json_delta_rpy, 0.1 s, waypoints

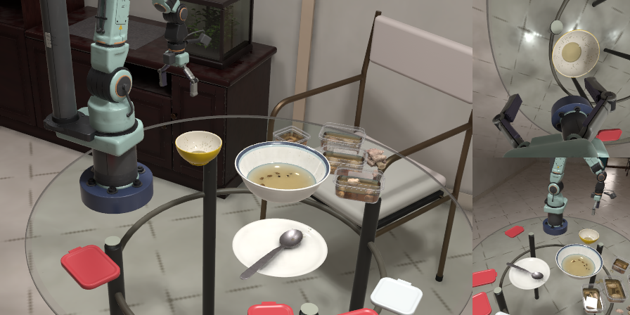R 246 -16 927, -1 -4 -100, -18 -98 4, 92. Camera -1059 -863 1641, 77 40 -50, 47 -88 3

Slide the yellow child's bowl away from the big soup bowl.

{"arm": {"position": {"x": 0.0, "y": 0.1, "z": 12.2}, "rotation": {"roll": 1.4, "pitch": -0.1, "yaw": 0.0}}}
